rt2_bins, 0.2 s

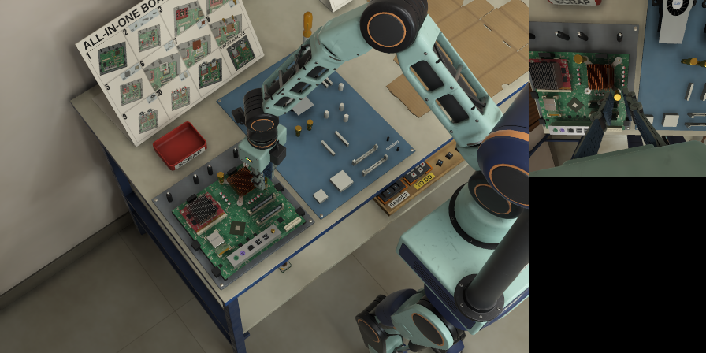R 438 238 72, 0 0 -100, 29 -96 1, 23. Base. Camera -184 678 1521, 38 -27 -88, -61 -80 -2

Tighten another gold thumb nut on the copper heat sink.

0 128 128 128 128 128 128 213 128 128 128
